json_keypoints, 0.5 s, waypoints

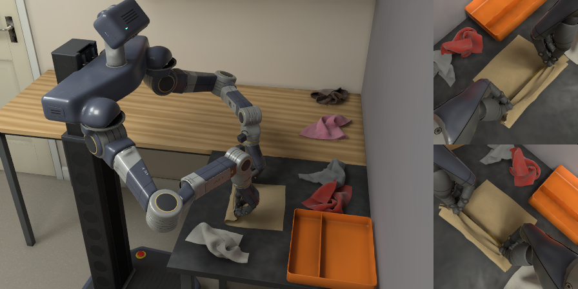R 440 -34 53, -51 5 -86, 83 30 -48, 0, tips 13 49 122, 21 51 126, 3 51 125, -12 48 122, -27 49 110. L 421 127 54, -50 -13 -86, -86 15 48, 0, tips 12 -51 122, 22 -47 124, 2 -51 125, -12 -47 122, -28 -49 109. Base. Camera 761 -1295 1129, -25 81 -54, 96 29 -1
{"right": {"points": [502.0, -40.0, 155.5, 432.2, -37.0, 57.4, 448.7, -31.1, 47.8], "thumb": [13.4, 48.9, 122.5], "index": [21.3, 50.7, 125.7], "middle": [3.3, 50.5, 125.1], "ring": [-12.5, 47.5, 122.0], "little": [-27.2, 49.3, 109.6]}, "left": {"points": [480.9, 142.6, 156.9, 412.3, 128.5, 58.9, 429.6, 125.4, 49.3], "thumb": [12.5, -50.6, 122.1], "index": [21.5, -47.2, 124.4], "middle": [1.7, -51.5, 125.4], "ring": [-12.5, -47.4, 121.8], "little": [-27.9, -48.9, 109.2]}, "base": [0.0, 0.0, 0.000]}

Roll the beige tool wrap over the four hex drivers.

{"right": {"points": [523.4, -37.0, 146.6, 447.2, -35.1, 53.4, 463.1, -29.3, 42.6], "thumb": [20.4, 82.6, 101.3], "index": [18.9, 27.8, 114.0], "middle": [4.9, 39.6, 119.2], "ring": [-12.5, 47.4, 122.0], "little": [-27.1, 49.8, 109.6]}, "left": {"points": [502.1, 145.3, 148.6, 427.5, 130.4, 55.2, 444.2, 127.2, 44.6], "thumb": [20.3, -83.4, 100.9], "index": [18.3, -28.3, 114.0], "middle": [4.7, -40.3, 119.6], "ring": [-12.5, -47.6, 121.8], "little": [-27.8, -49.7, 109.1]}}
